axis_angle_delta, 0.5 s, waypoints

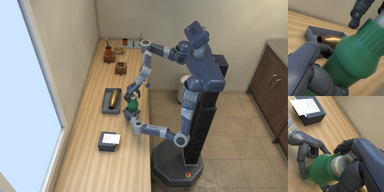R 444 7 222, -9 -5 -100, 92 38 -10, 74, tips 15 4 124, 24 93 125, 6 93 126, -10 42 60, -22 40 54. L 448 14 108, -29 -90 -34, -95 30 0, 71, tips 15 -6 125, 24 -92 125, 6 -92 125, -10 -42 57, -22 -41 52. Base. Camera 416 1204 1346, -3 -74 -67, -100 1 3

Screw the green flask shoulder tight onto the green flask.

right position: 0.2 0.0 0.1; rotation: -0.03 0.03 1.00 50.1; gripper: 6.9; thumb: 0.1 0.0 0.0; index: 0.0 -0.4 0.0; middle: 0.0 -0.5 0.0; ring: 0.0 -0.2 0.6; little: 0.1 -0.1 0.5
left position: 0.0 0.0 0.0; rotation: -0.87 -0.06 -0.50 0.2; gripper: 5.6; thumb: 0.3 -4.3 -0.9; index: -0.1 2.2 -0.1; middle: 0.0 2.1 -0.3; ring: 0.0 0.0 0.0; little: 0.1 0.1 0.1
base: 0.0 0.0 0.0
